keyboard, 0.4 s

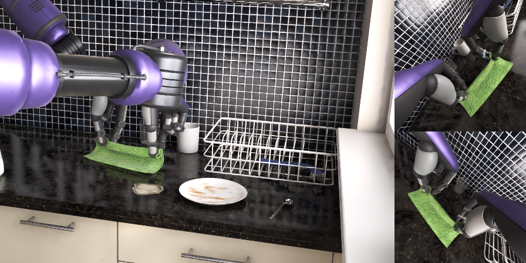R -123 550 1707, -5 100 -8, 18 9 98, 0, tips 26 69 218, 41 94 219, 11 94 219, -17 76 97, -39 73 89. L -296 551 1805, -6 99 -8, -74 -10 -66, 1, tips 27 -67 218, 42 -94 220, 11 -95 219, -18 -75 98, -39 -73 89. Camera 614, 1 27 96, 100 -4 0

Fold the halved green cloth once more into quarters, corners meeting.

R> w1 L> w1 x1
